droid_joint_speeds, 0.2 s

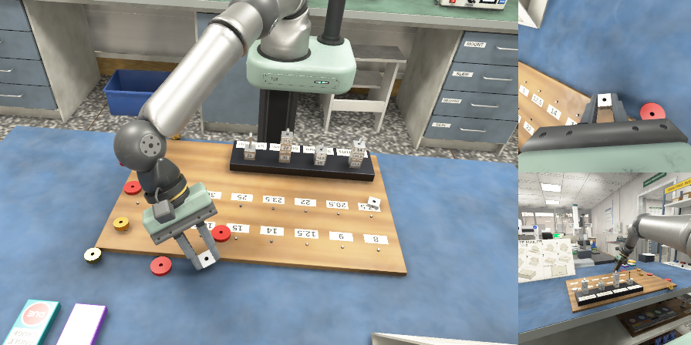R joints 9 75 -27 41 60 71 118, 774 -120 25, 23 44 -87, 44 -84 -32, 23. Torso joints 504. Base. Camera 1186 -27 579, -76 -2 -65, -6 100 5

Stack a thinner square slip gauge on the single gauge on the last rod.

[-0.01, -0.11, 0.01, 0.09, -0.02, 0.04, -0.03, 1.00, 0.000, 0.000, 0.000, 0.00]
